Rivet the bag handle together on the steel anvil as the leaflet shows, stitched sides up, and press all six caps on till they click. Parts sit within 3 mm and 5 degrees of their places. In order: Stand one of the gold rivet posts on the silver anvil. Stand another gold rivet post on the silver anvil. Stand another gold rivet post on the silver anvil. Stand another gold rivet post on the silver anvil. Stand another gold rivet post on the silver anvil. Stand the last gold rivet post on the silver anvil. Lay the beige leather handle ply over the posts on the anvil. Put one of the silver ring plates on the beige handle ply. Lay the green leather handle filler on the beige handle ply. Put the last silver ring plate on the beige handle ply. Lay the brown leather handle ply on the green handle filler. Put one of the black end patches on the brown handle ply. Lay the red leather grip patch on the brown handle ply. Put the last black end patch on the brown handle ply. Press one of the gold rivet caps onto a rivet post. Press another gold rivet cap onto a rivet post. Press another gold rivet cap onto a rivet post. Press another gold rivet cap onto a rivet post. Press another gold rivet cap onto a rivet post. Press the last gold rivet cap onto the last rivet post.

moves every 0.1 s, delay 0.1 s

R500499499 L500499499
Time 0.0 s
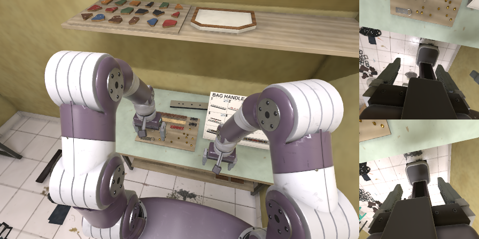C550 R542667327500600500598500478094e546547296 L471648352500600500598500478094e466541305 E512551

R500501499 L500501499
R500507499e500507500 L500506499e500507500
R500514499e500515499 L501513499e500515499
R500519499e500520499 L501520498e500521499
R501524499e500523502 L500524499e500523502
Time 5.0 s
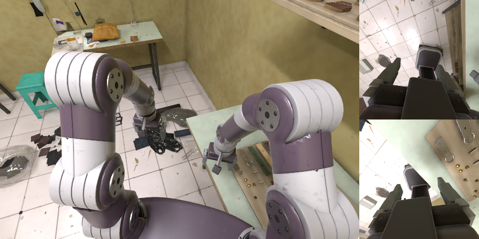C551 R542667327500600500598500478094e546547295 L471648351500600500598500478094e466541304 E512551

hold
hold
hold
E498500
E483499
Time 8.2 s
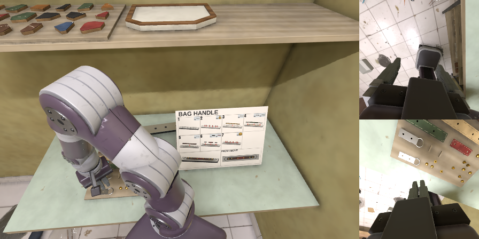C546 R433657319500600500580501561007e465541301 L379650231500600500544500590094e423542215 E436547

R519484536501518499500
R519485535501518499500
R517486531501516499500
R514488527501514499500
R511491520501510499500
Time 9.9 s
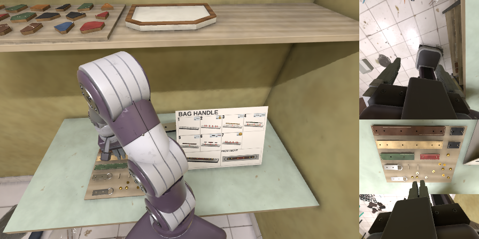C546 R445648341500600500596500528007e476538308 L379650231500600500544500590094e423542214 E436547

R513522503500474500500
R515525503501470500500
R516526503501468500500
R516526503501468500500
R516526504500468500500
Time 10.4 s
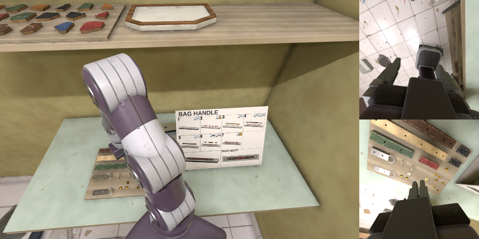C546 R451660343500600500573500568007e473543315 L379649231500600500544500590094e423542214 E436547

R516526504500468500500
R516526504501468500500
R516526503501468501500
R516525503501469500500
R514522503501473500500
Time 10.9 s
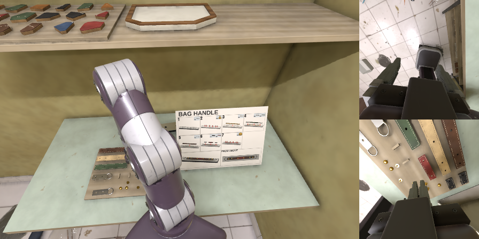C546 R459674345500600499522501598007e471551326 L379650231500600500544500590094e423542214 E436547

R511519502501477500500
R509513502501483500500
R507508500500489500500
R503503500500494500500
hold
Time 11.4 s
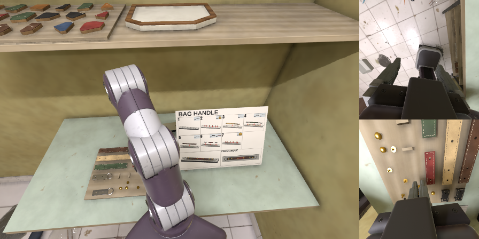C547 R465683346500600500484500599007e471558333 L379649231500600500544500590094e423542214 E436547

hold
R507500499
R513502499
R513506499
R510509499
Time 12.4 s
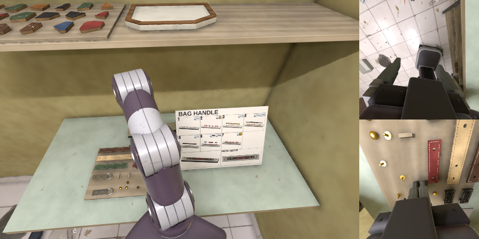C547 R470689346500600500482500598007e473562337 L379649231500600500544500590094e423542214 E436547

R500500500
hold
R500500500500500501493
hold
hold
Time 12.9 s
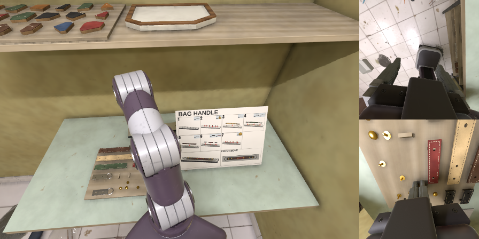C546 R469690346500600500482500598003e473563337 L379649231500600500544500590094e423542215 E436547

hold
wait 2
R501492499
R500483501500502501500e504485493 Le500501500
R496473510500508500500e504478492 Le500501500
R491468521500516500500e506478490
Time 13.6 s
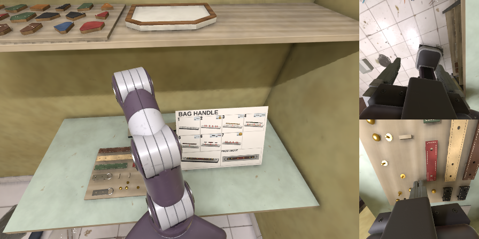C547 R469685347500600500485500599003e474560336 L379650231500600500544500590094e423542214 E436547

R486475533500524500500e502489496
R483486541499529500500e498502507
R481494545500532500500e494510514
R481498546500533500500e493514517
R481499544501532500500e492517518
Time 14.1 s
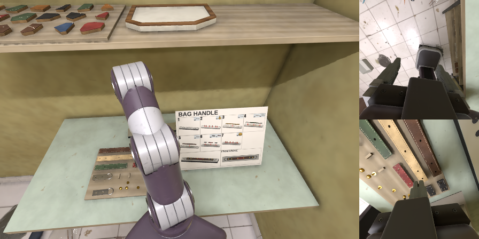C547 R460677369500600499539501592003e473559338 L379650231500600500544500590094e423542214 E436547

R482499544501532500500e492519518
R482499544501532500500e492521518
R481499544501532501500e493523518
R481501544501532501500e493527520
R482504543501531500500e491531520
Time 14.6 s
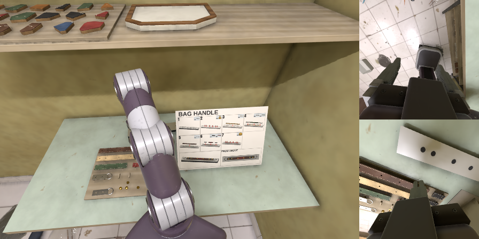C547 R452676391500600499581500559003e470567346 L379649231500600500544500590094e423542214 E436547

R484508538501528500500e492533519
R486510531501523500500e493532516
R490509523501517500500
R494506515501511501500
R497503506501505501500
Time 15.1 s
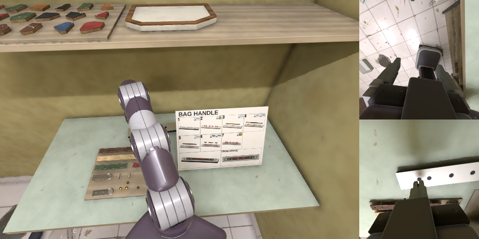C547 R445682409500600499598500519003e466585356 L379650231500600500544500590094e423542214 E436547

hold
R500499499501500500500
hold
R501499499
R502500498
R503501497
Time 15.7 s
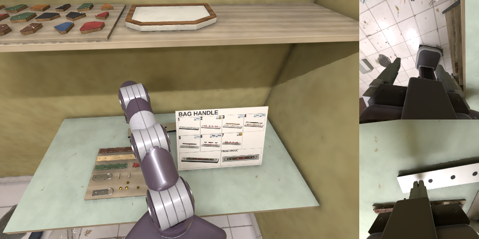C547 R444682409500600500598500517003e466586356 L379650231500600500544500590094e423542214 E436547

R503503497
R502505497
R501507498
R501507499
R501506499
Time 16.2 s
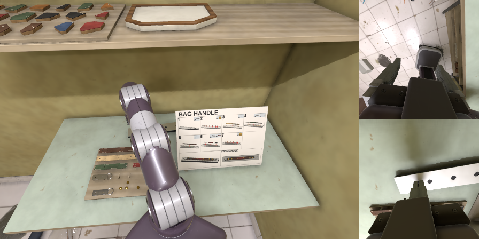C547 R445685409500600500598500517003e466587356 L379650231500600500544500590094e423542214 E436547

R500504499
R500503499
R500503499
R501503498
hold
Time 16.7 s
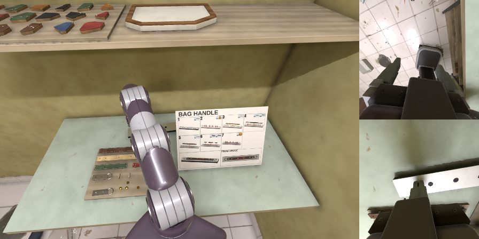C547 R445687409500600500598500517003e466589357 L379650231500600500544500590094e423542214 E436547

R501504498
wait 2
R500502498
R500501497
R500501498
R500501499
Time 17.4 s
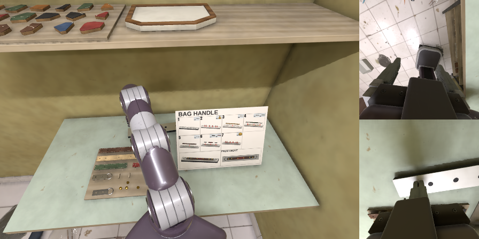C547 R445687409500600500598500517003e465589357 L379650231500600500544500590094e423542214 E436547

hold
R501499501
hold
R502500501
R503500500
hold
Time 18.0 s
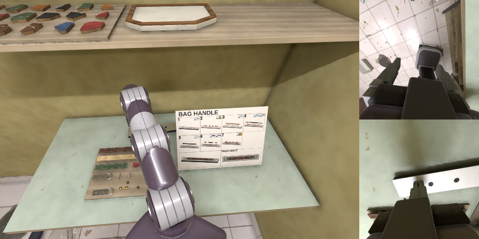C546 R445688409500600499598500518003e466589357 L379650231500600500544500590094e423542214 E436547

R502499499
R501499498
hold
R500500498
R500501499
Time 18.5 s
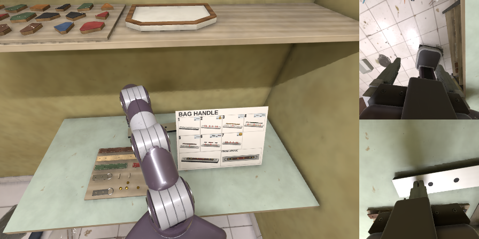C547 R445688408500600500598500517003e466588357 L379650231500600500544500590094e423542214 E436547

hold
R501502500
hold
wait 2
R501501499
R501500499500500500515
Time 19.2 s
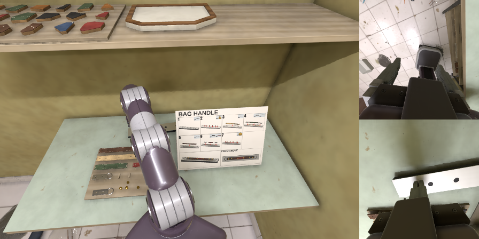C546 R445688409500600500598500517003e466589357 L379650231500600500544500590094e423542215 E436547

R501500499500500500510
hold
hold
hold
hold
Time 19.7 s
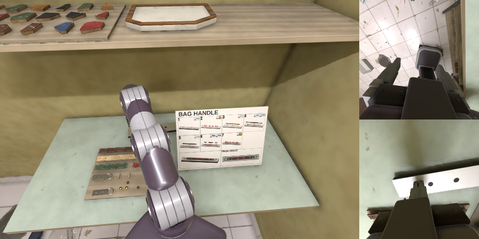C547 R445688409500600500598500517012e466589357 L379650231500600500544500590094e423542214 E436547

R501499499
R502492498
R503484495
R509475484
R516472471
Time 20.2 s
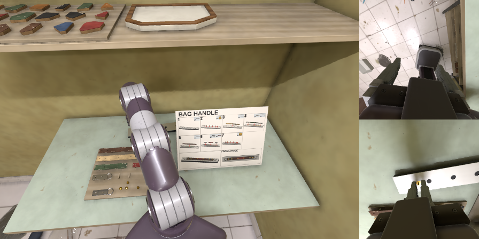C547 R446684407500600500598500517013e466586356 L379650231500600499544501590094e423542214 E436547

R522478460
R525489454500500500496
R526496451499500499500
R526498451
R527499451
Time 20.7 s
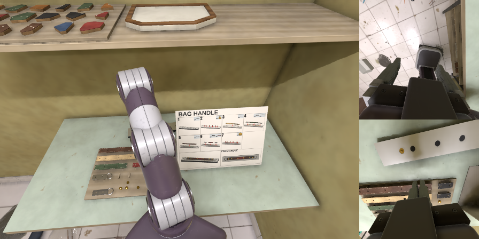C547 R457677385500600501598500518007e472566346 L379650231500600500544500590094e423542214 E436547

R527500450
R527504451
R526510454
R522513460
R518514466
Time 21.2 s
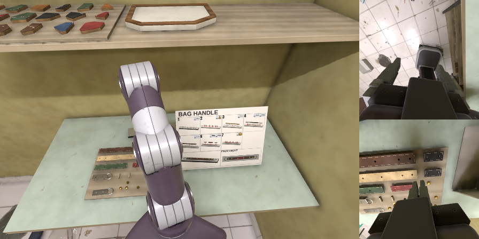C546 R470680361500600500598500518007e478557337 L379650231500600500544500590094e423542214 E436547

R514511476
R509507484
R505502492
R502500497
hold
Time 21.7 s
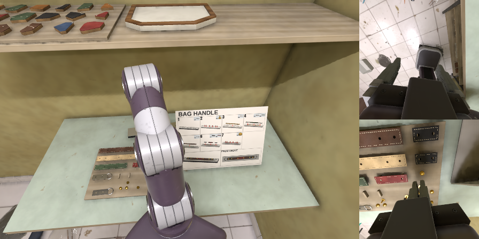C547 R475684351500600500598500518007e479558337 L379650231500600500544500590094e423542214 E436547

hold
R501500494
R502501489
R502505488
R502509491
R502510495
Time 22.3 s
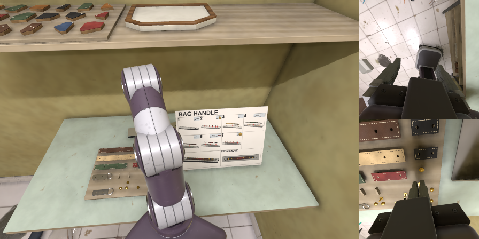C546 R476685348500600500598500518007e479559337 L379650231500600500544500590094e423542214 E436547

R501509498501500500500
R500507499e500508500 Le499500500
R500505499e500506499
Re501503498
R501500499
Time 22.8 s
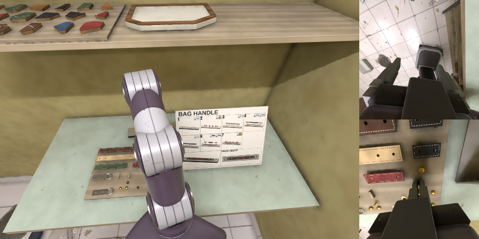C546 R476690347500600500598500518007e478563338 L379649231500600500544500590094e423542214 E436547

hold
R501500499500500500493
hold
hold
hold
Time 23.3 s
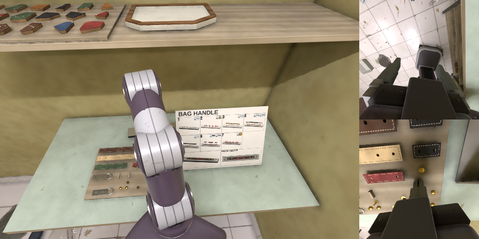C546 R476690347500600500598500518003e478563338 L379649231500600500544500590094e423542214 E436547

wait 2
R500491500
R499480502e501482497 Le500501500
R495470513e501475496 Le500501500
R490468527
R485477541
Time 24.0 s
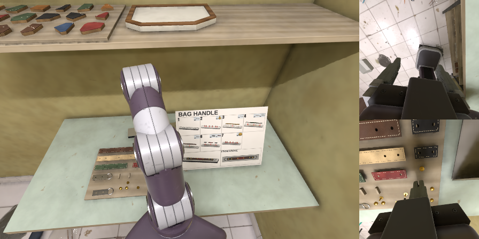C546 R475683349500600501598500518003e479557337 L379650231500600500544500590094e423543214 E436547

R481489549
R479496553
R479498554
R479499553
R479499553501500501500
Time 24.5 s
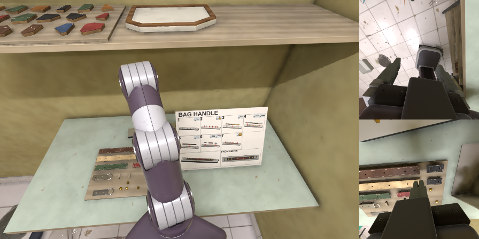C547 R466677375501600499598499518003e476560341 L379650231500600500544500590094e423543214 E436547

R479501553
R480505551
R482510545
R485513537
R489512527
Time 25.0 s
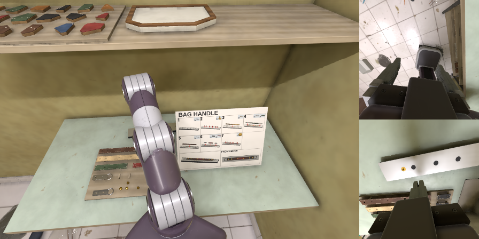C547 R456680402501600499598500517003e472576353 L379650231500600500544500590094e423543214 E436547

R493508517
R497503507
hold
hold
hold
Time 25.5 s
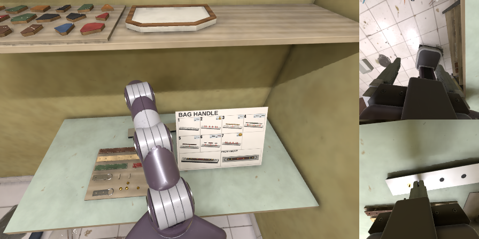C547 R452684410500600500598500517003e470585357 L379650231500600500544500590094e423543214 E436547

hold
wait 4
R500503498
R501508498
R501509498
R501506499
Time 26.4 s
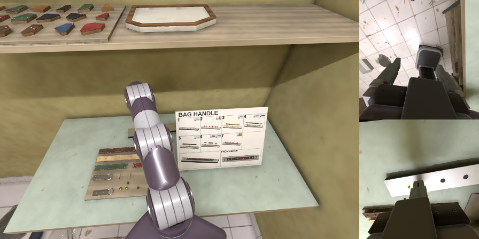C547 R452686410500600500598500517003e470586358 L379650231500600500544500590094e423543214 E436547

R500504498
R500503498
R500503499
hold
R501502498
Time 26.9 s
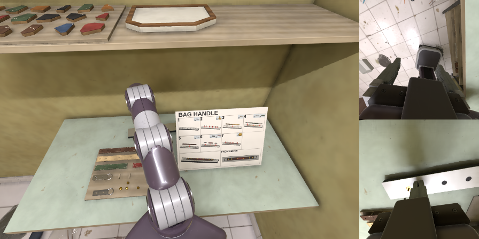C547 R452689410500600500598500517003e469588358 L379650231500600500544500590094e423543214 E436547

hold
hold
R501501498
R501500498500500500515
R501500498500500500510
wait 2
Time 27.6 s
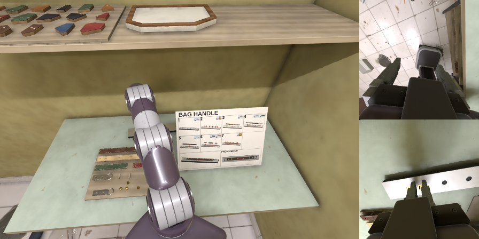C547 R452688410500600501598500517013e470588358 L379650231500600500544500590094e423543214 E436547

R500499499
R501493498
R501485495
R503477484
R505472471
R507478459
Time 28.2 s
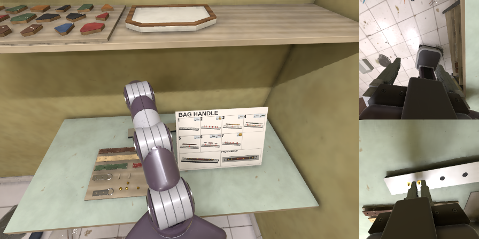C547 R453682406500600501598500517013e470577353 L379650231500600499544501590094e423543214 E436547

R508487452499500500496
R509494449
R510497449
R510499448
R510499447
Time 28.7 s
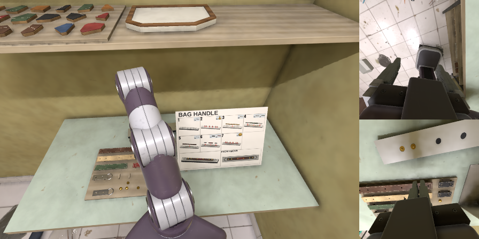C547 R456677384499600501598500518007e472564344 L379650231500600500544501590094e423543214 E436547

R509499447
R509500448
R509506450499500499500
R509512452
R508514459
